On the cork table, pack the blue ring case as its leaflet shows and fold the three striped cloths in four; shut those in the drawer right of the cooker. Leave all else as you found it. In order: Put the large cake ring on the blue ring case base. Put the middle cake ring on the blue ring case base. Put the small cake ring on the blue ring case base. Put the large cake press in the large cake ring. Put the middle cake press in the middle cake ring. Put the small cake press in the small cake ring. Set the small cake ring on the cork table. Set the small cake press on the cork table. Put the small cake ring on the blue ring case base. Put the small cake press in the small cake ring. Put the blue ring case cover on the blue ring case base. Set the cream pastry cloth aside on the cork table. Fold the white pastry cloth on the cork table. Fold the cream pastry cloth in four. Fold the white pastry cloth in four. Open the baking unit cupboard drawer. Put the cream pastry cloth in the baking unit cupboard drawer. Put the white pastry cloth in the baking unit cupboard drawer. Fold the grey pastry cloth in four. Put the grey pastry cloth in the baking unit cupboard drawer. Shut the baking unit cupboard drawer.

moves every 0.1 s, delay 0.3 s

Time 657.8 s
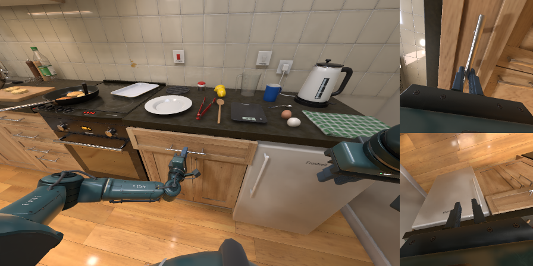C536 R579571299507594534402500520025e633545239 L485614370519500598500600500011e409583298 E512535

L496500481
L496500481
L497500481
L497500481
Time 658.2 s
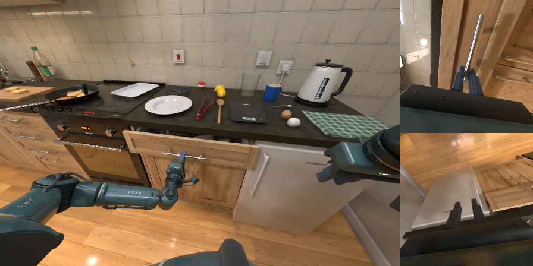C536 R579571299507594534402500520025e633545239 L484614361519500598500600500011e406583296 E512535

L497500481
L497500481
L496500481
L496500481e496500497
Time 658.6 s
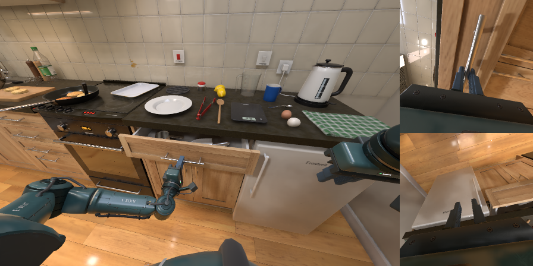C536 R579571299507594534402500520025e633545239 L482614355519500598500600500011e404584294 E512535

L497500481
L497500481
L497500481
L497500481
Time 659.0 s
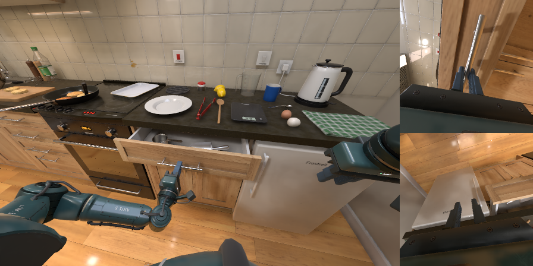C536 R579571299507594534402500520025e633545239 L481613346519500598500600500011e401584291 E512535

L497500481
L497500481
L497500481
L497500483
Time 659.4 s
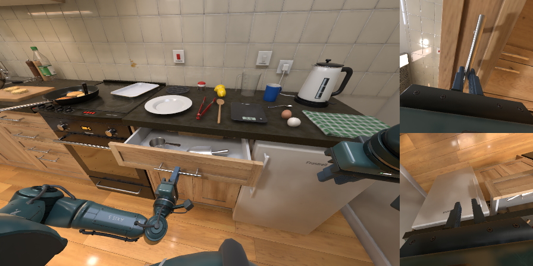C536 R579570299507594534402500520025e633545240 L479613339519500598500600500011e399585289 E512535

L498500486
L498500488
L498501490
L499501491e500500500
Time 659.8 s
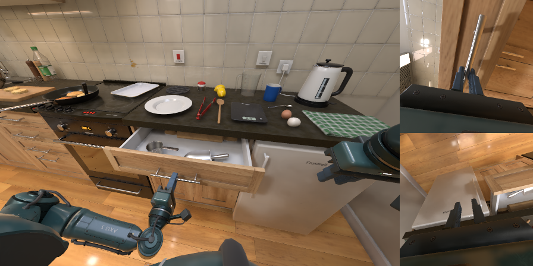C536 R579570299507594534402500520025e633545240 L478613332519500598500600500011e398586286 E512535

L499501492
L499501492
hold
L500501497
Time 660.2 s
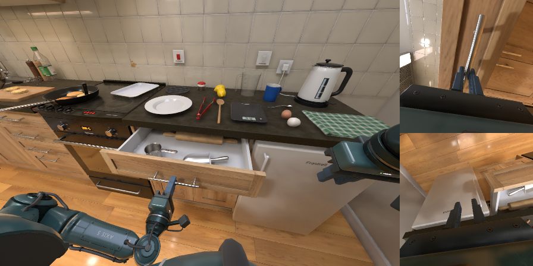C536 R579571299507594534402500520025e633545240 L477613328519500598500600500011e397586285 E512535

hold
hold
hold
hold
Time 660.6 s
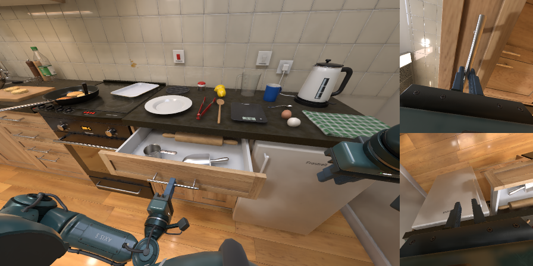C536 R579571299507594534402500520025e633545240 L477613326519500598500600500011e397586285 E512535

hold
L500501500 B499500500
L501501501 B498500500
L501501503 B497500500
L501501504 B495500500
L501501506 B494499500
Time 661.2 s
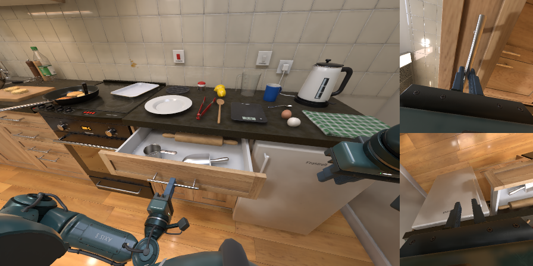C536 R579571299507594534402500520025e633545240 L477613327519500598500600500011e397586285 E512535

L501501507 B492499500
L501501508 B491499500
L502501510 B490500500
L502500510 B489500500
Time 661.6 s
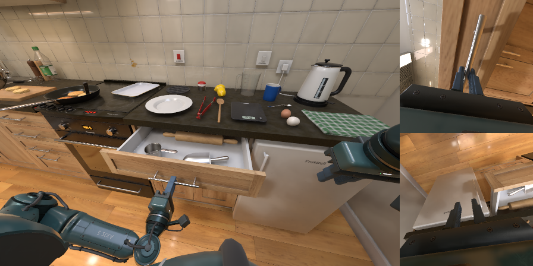C536 R579571299507594534402500520025e633545240 L477613329519500598500600500011e397586286 E512535

L502500512 B488499500
L502500513 B487499500
L502500514 B486499500
L503500515 B485499500
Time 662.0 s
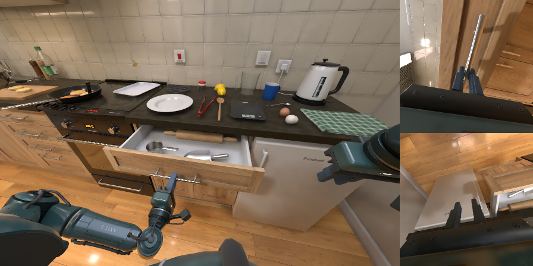C536 R579571299507594534402500520025e634545240 L478613333519500598500600500011e398586287 E512535

L503500515 B484499500
L503500516e504496508 B484499500
L503500516 B484499499
L503500516 B483499499
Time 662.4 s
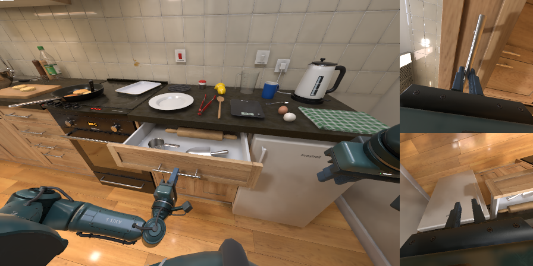C536 R579571299507594534402500520025e633545240 L479613340519500598500600500011e399585288 E512535

L503500517 B483499500
L504500517 B483499500
L503500517 B483499500
L503500517 B483499500
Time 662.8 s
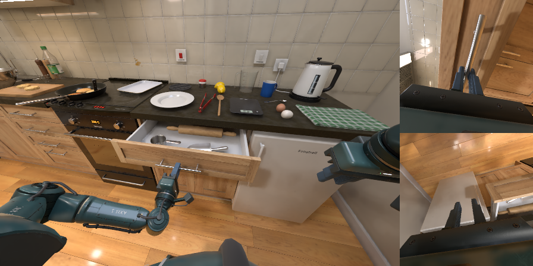C536 R579571299507594534402500520025e634545240 L480613346519500598500600500011e400583292 E512535

L503500516 B484499500
L503500516 B484499500
L503500515 B484499500
L503500514 B485499500
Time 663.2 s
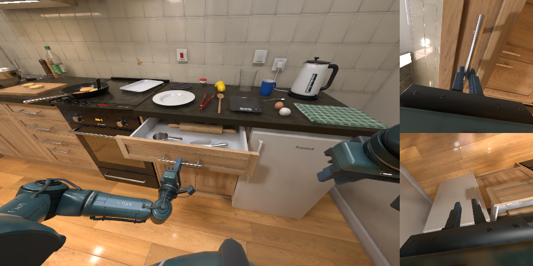C536 R579570299507594534402500520025e633545240 L481614354519500598500600500011e402583293 E512535

L503500513e505497506 B486499500
L503500512e505496507 B487500500
L503500511 B488500500
L502500510 B489499500
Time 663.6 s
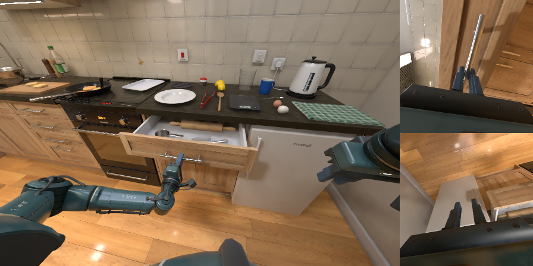C536 R579571299507594534402500520025e633545240 L482614361519500598500600500011e404582295 E512535

L502499509 B490499500
L502499508 B492499500
L502499506 B493500500
L502499505 B494500500
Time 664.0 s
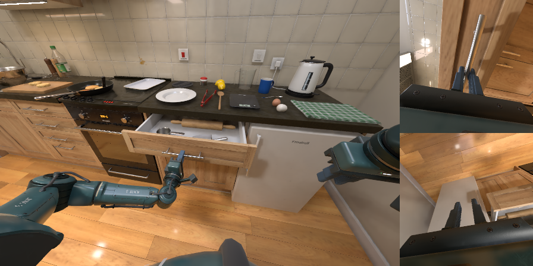C536 R579571299507594534402500520025e633545240 L482614365519500598500600500011e405582297 E512535

L501499504 B495500500
L501499502
L501499501 B499500500
hold
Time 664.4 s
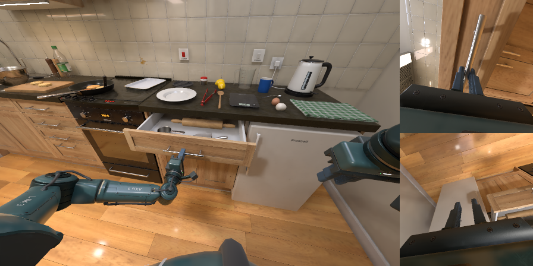C536 R579571299507594534402500520025e634545240 L483614368519500598500600500011e406582298 E512535

hold
L500500498
L499500497
L499500495
L499500494
L499500493
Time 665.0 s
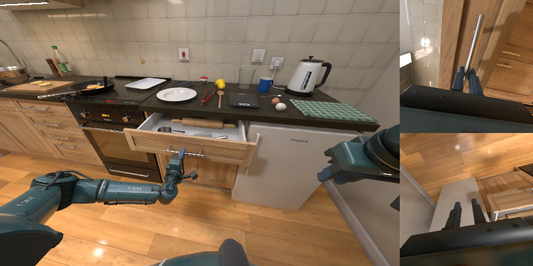C536 R579571299507594534402500520025e633545239 L483614368519500598500600500011e406582297 E512535

L499500492
L498500491
L498500490
L498500490
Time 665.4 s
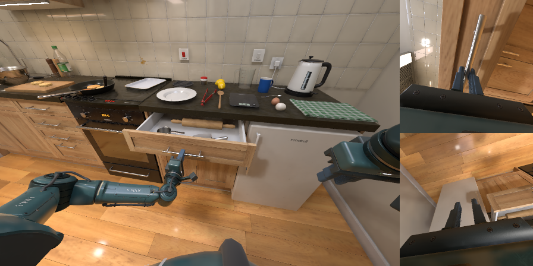C536 R579571299507594534402500520025e633545239 L482614366519500598500600500011e406582297 E512535

L498500489500500500500
L498500489
L498500489
L498500489
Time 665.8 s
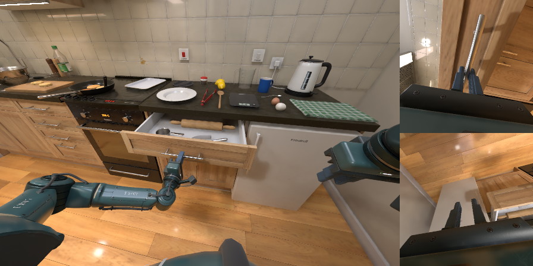C536 R579571299507594534402500520025e633545239 L482614362519500598500600500011e404582295 E512535

L498500489
L498500488
L498500488
L498500489
